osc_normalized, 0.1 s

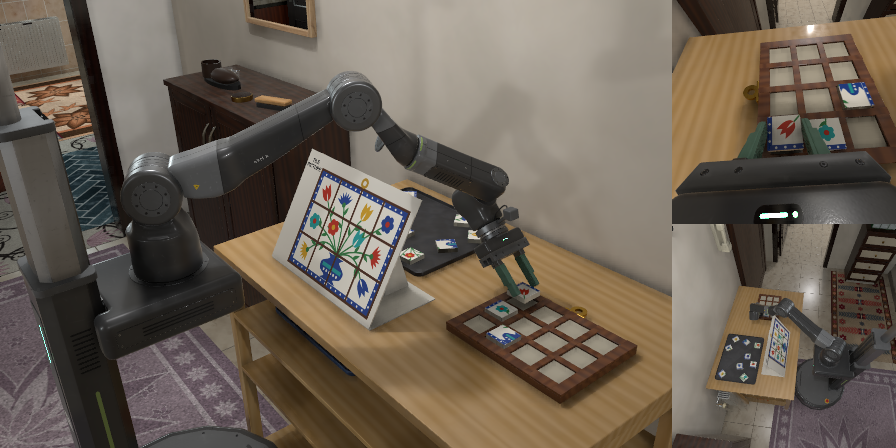R 689 -426 62, 0 -71 -70, -100 0 0, 49. Base. Camera -316 -1230 854, 49 75 -45, 82 -57 -6

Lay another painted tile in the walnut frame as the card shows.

[0.001, 0.004, -0.028, 0.000, 0.000, 0.000, 0.29, 0.000, 0.000, 0.000]
